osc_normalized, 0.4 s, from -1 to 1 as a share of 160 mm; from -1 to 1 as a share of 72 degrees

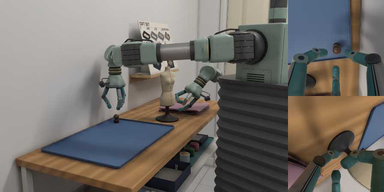R 456 73 890, 22 60 -77, 27 72 64, 10, tips 0 0 147, 16 10 108, -17 10 108. L 582 375 927, 0 -1 -100, 70 72 -1, 45, tips 0 30 146, 26 -15 146, -27 -15 146. Base. Camera -539 1095 1228, 77 -61 -19, -62 -78 -1

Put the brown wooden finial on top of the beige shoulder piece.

[0.000, 0.000, 0.000, 0.000, 0.000, 0.000, 0.86, 0.000, 0.000, 0.000, 0.000, 0.000, 0.000, 0.000, 0.000, 0.000, 0.007, -0.005, -0.037, 0.000, 0.000, 0.000, 0.37, 0.000, 0.000, 0.000, 0.000, 0.000, 0.000, 0.000, 0.000, 0.000, 0.000, 0.000, 0.000]
